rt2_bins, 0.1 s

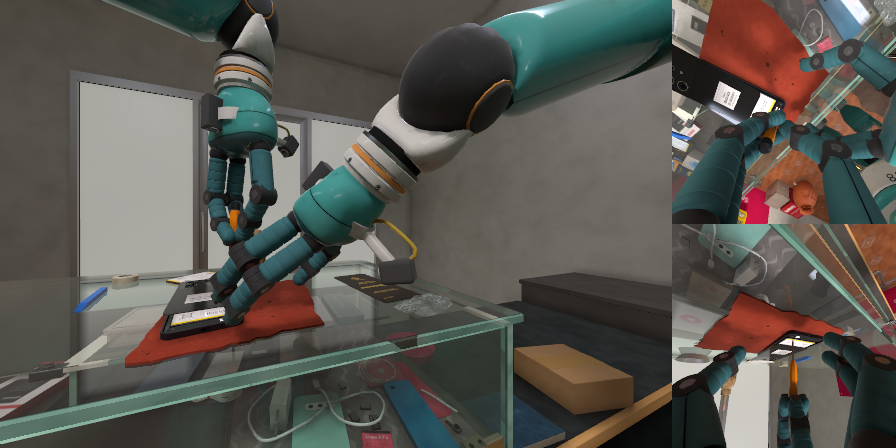R 439 -64 47, 56 46 -69, -64 77 0, 85, tips 0 -51 145, 12 51 147, -12 51 147. L 462 -32 105, 1 2 -100, -84 -54 -1, 0, tips 0 3 144, 12 -6 146, -12 -6 145. Base. Head -22 0. Camera 191 -34 113, 92 -38 0, -38 -92 0

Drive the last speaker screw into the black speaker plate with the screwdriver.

0 128 128 128 128 128 128 83 128 128 128 128 128 128 128 128 128 129 127 128 128 127 170 255 128 128 128 128 128 128 128 128 128 128 128 128 128 128
